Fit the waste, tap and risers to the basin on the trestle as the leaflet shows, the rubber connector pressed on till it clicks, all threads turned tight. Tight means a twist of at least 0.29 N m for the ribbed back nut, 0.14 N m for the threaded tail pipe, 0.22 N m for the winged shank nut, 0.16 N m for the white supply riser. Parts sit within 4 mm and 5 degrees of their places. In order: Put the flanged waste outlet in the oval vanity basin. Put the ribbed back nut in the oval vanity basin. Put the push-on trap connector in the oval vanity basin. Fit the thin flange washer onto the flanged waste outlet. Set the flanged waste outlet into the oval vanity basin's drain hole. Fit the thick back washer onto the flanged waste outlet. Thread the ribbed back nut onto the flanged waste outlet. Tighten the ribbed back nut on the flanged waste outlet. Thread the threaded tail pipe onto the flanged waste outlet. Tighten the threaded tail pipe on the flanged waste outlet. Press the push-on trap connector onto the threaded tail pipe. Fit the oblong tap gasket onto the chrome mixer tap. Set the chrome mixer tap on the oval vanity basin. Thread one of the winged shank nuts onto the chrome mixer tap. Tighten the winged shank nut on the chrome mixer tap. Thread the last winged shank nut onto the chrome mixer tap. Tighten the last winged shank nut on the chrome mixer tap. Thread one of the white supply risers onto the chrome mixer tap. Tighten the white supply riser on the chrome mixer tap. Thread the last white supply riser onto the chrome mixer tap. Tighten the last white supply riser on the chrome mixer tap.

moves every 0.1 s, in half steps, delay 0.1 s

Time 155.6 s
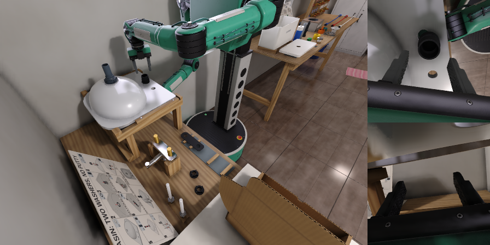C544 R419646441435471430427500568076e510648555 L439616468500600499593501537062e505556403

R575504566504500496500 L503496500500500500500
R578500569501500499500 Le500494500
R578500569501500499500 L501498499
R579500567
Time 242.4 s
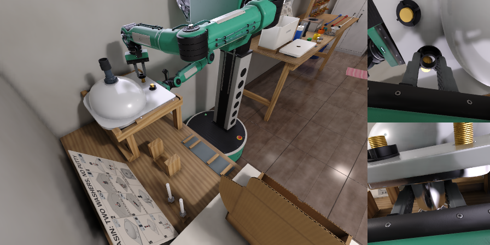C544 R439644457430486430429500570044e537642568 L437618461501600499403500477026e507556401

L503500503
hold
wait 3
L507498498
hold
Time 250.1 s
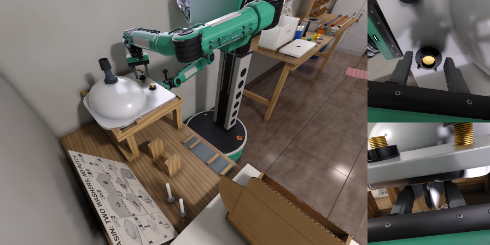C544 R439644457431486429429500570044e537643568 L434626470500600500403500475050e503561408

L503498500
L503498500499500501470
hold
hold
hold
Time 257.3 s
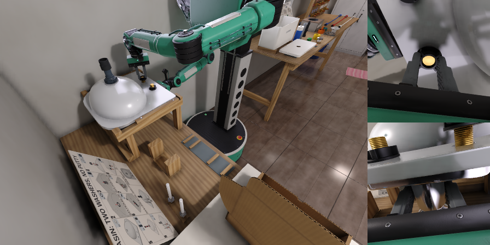C544 R439644457431486429429500570044e537642568 L434627470501600500403501475026e503562408

L503498500501600501500
L503498500500610500500
L503498500500612500500e500494500
L503498500500610500500
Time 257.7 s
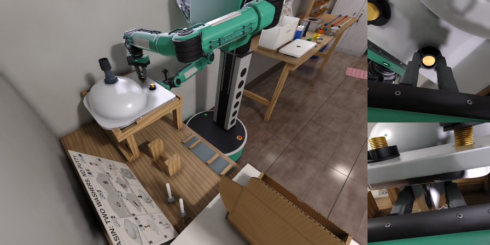C544 R439644457431486429429500570044e537643568 L435627470500600500409500541026e503561408

L503498500500610500500e500492500
L503498500501612501500
L503498500500612500500e499494501
L503498500500610500500
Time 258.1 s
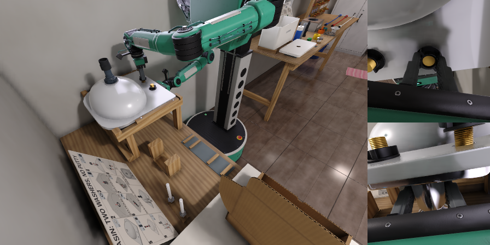C544 R439644457431486429429500570044e537642568 L435627470500600500472500596026e502559408

L503498500501610501500e500494497
L503498500500610500500
L503498500500610500500
L503498500500612500500e497492503
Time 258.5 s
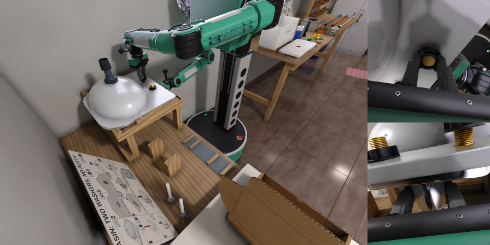C544 R439644457431486429429500570044e537643568 L435627470500600500553500585026e502558408

L503498500500612500500
L503498500500612500500
L503498500500610500500e499498501
L503498500500610500500
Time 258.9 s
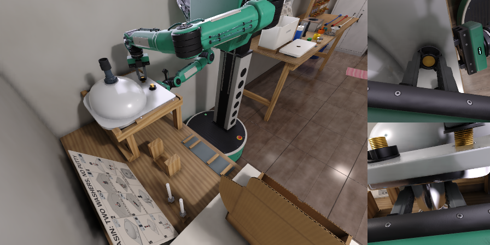C544 R439644457431486429429500570044e537643568 L434627470500600500599500515026e502557408

L503498500500612500500e499496501
L503498500500610500500
L503498500500610500500
L503498500500612500500e499498501
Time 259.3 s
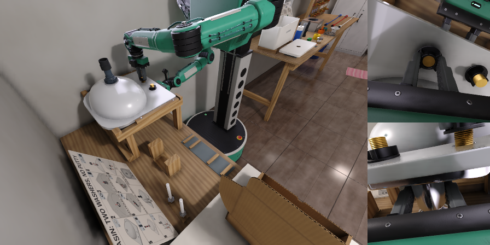C544 R439644457431486429429500570044e537642568 L434627470500600500576500435026e502556409

L503498500500586500500
L503498500500540500500
hold
hold
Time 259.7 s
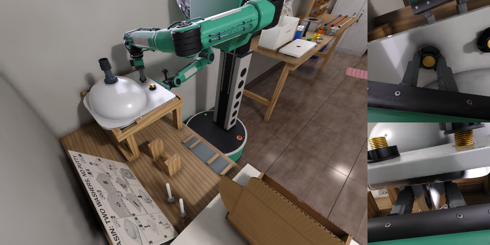C544 R439644457431486429429500570044e537643568 L434628470500600500526500403026e502556409

L503498500500500500524
hold
L504498501
hold
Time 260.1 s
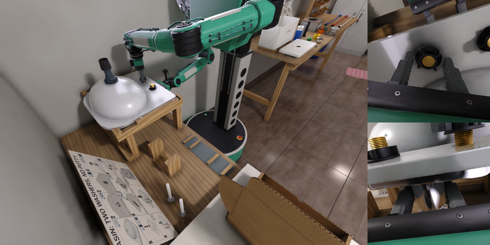C544 R439644457431486429429500570044e537643568 L434628470500600500525500403050e502556409

L504498501500492500500
L503498500500452500500
L503496500500410500500e499500501
L503496500500394500500
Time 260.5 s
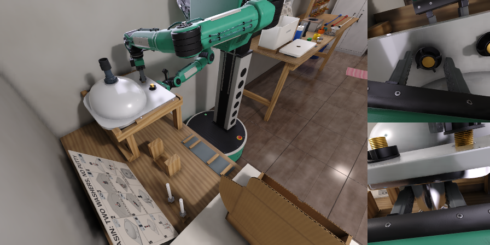C544 R439644457431486429429500570044e537643568 L435628470500600500541500409050e502556408

L501498501500390500500
L503498503500390500500e499500501
L504498501500390500500
L503498500497388500500
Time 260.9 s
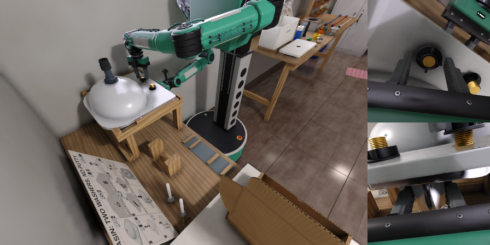C544 R439644457431486429429500570044e537643568 L434628470500600500595500469050e502556408

L503498500499388499500
L503498500500390500500e500502500
L503498500500390500500
L504496501500388500500
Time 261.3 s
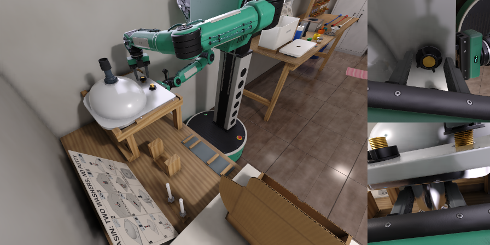C544 R439643457431486429429500570044e537643568 L434628470500600500586500552050e502557408

L503498503500388500500
L501498501500390500500e503506500
L503498500499390501500
L503498500499390501500e500502500
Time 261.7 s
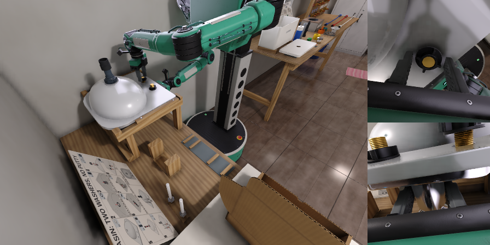C544 R439643457431486429429500570044e537642568 L434628470500600500517500599050e502559409

L504498501500390500500
L504496501500390500500
L503498500500388500500e500504500
L503498500500388500500
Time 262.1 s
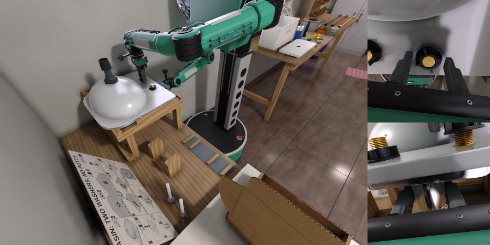C544 R439643457431486429429500570044e537643568 L434627470500600500437500577050e502560408

L501498501500390500500
L503498503500390500500
L504498501499396501500e503510500
L503498500499436501500
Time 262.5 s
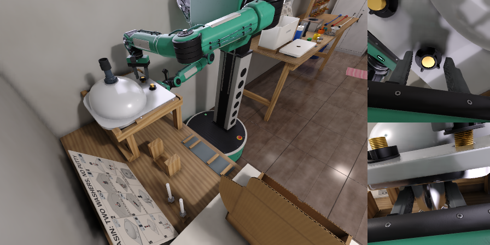C544 R439643457431486429429500570044e537643568 L434628470501600500400501503050e503562409

hold
hold
L504496501500500500500
hold
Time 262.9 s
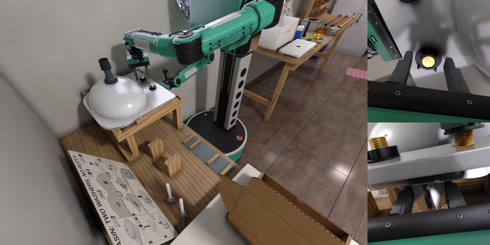C544 R439643457431486429429500570044e537642568 L434628470500600500403500475050e503563409

L503498500
hold
hold
L503498500501500501470
hold
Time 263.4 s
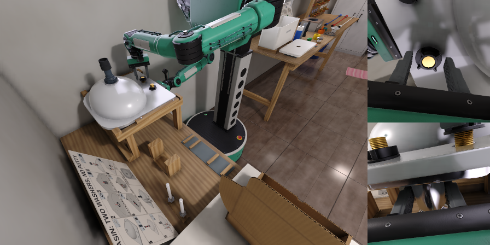C544 R439643457431486429429500570044e537642568 L434628470500600500403500474050e503563409

hold
hold
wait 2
L501498501499526501500
L501498501499572501500e499492501
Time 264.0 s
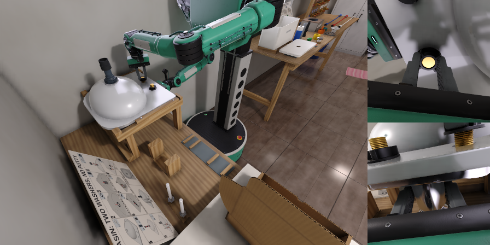C544 R439643457430486429429500570044e537642568 L435628470500600500403500474026e503563408

L501498501500600500500
L503498503500608500500e496486502
L503498503500610500500
L503498503500612500500
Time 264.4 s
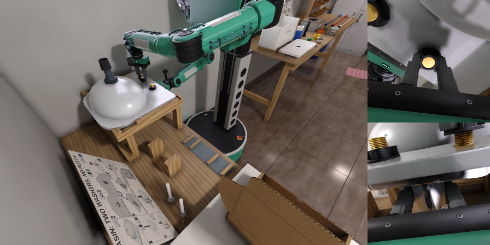C544 R439643457430486429429500570044e537642568 L434628470500600500409500541026e503561408

L504498501500612500500e500494500
L504498501500612500500
L504498501500612500500
L504498501500610500500e501496499
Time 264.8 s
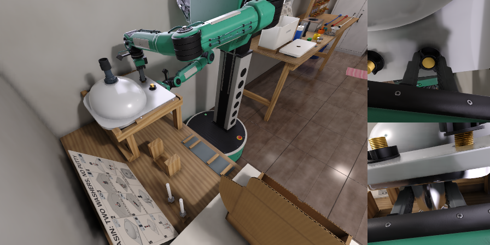C544 R439643457431486429429500570044e537642568 L434628470500600500471500596026e502559409

L504498501500610500500
L503498500500610500500e501494499
L504498498500610500500
L504498498500612500500e501496499
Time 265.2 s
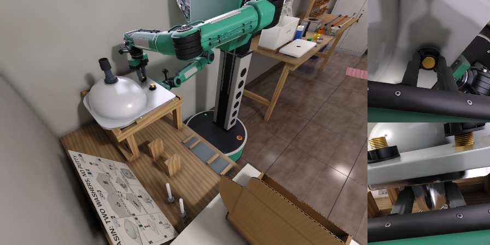C544 R439643457430486429429500570044e537642568 L434628471500600500553501585026e502558409

L504498498500612500500
L504498498500610500500e497492500
L504498498500610500500
L504498498500612500500
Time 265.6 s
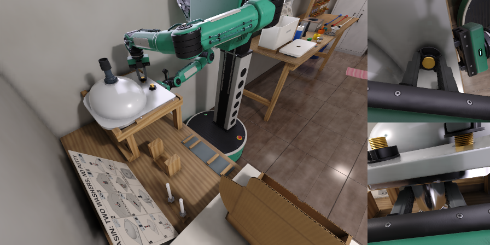C544 R439643457431486429429500570044e537643568 L434628471499600500599501515026e502557409

L503498497500612500500e499494501
L501498499500610500500
L501498499500610500500
L501498499500610500500
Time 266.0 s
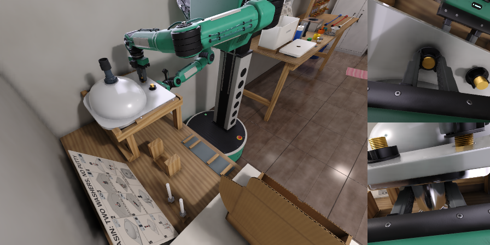C544 R439643457431486429429500570044e537643568 L435628471500600500576500435026e502556409

L501498499500584500500e499496501
L501498499500540500500
hold
hold
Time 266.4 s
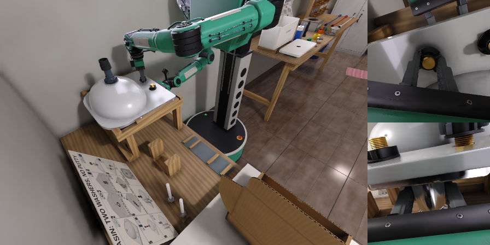C544 R439643457431486429429500570044e537643568 L435629471500600500527500404026e502556409

L501496499499500501524
hold
hold
hold
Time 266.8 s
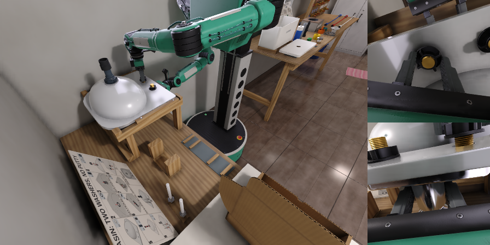C544 R439643457431486429429500570044e537643568 L434628470500600500525500403049e502556409

L503498503500492500500
L504500501500452500500
L504500501500410500500
L504498501500392500500e500504500
